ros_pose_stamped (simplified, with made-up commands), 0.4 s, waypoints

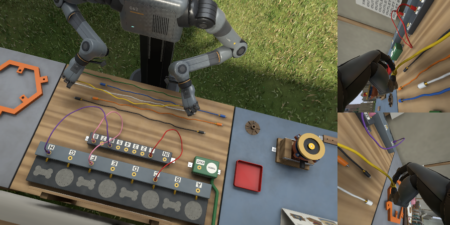R 374 -335 117, -1 -55 -84, 99 -14 8, 2, tips 17 33 107, 25 57 109, 6 45 63, -14 43 56. L 365 291 103, 4 58 -82, -96 -19 -18, 1, tips 15 -33 107, 25 -57 110, 6 -45 63, -14 -43 56. Base. Camera 877 174 1236, -38 0 -92, -22 97 9
right_pose: {position: {x: 0.3742, y: -0.3350, z: 0.1167}, orientation: {x: 0.732, y: 0.619, z: -0.187, w: 0.214}}
right_gripper: {position: 0.0015}
right_thumb: {thumb_x: 0.0171, thumb_y: 0.0331, thumb_z: 0.1070}
right_index: {index_x: 0.0249, index_y: 0.0573, index_z: 0.1087}
right_middle: {middle_x: 0.0056, middle_y: 0.0449, middle_z: 0.0631}
right_ring: {ring_x: -0.0136, ring_y: 0.0434, ring_z: 0.0558}
left_pose: {position: {x: 0.3647, y: 0.2908, z: 0.1033}, orientation: {x: -0.753, y: 0.584, z: 0.167, w: 0.252}}
left_gripper: {position: 0.0009}
left_thumb: {thumb_x: 0.0155, thumb_y: -0.0333, thumb_z: 0.1074}
left_index: {index_x: 0.0248, index_y: -0.0565, index_z: 0.1100}
left_middle: {middle_x: 0.0056, middle_y: -0.0451, middle_z: 0.0631}
left_ring: {ring_x: -0.0136, ring_y: -0.0432, ring_z: 0.0564}
base: {forward: 0.0000, left: 0.0000, turn_left: 0.000}

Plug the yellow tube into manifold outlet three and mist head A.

right_pose: {position: {x: 0.4149, y: -0.2782, z: 0.1532}, orientation: {x: 0.731, y: 0.659, z: -0.131, w: 0.119}}
right_gripper: {position: 0.0000}
right_thumb: {thumb_x: 0.0200, thumb_y: 0.0477, thumb_z: 0.1005}
right_index: {index_x: 0.0239, index_y: 0.0428, index_z: 0.0992}
right_middle: {middle_x: 0.0056, middle_y: 0.0449, middle_z: 0.0637}
right_ring: {ring_x: -0.0135, ring_y: 0.0430, ring_z: 0.0562}
left_pose: {position: {x: 0.4138, y: 0.2964, z: 0.1467}, orientation: {x: -0.784, y: 0.591, z: 0.095, w: 0.166}}
left_gripper: {position: 0.0000}
left_thumb: {thumb_x: 0.0183, thumb_y: -0.0411, thumb_z: 0.1042}
left_index: {index_x: 0.0238, index_y: -0.0476, index_z: 0.1042}
left_middle: {middle_x: 0.0056, middle_y: -0.0452, middle_z: 0.0631}
left_ring: {ring_x: -0.0135, ring_y: -0.0433, ring_z: 0.0564}
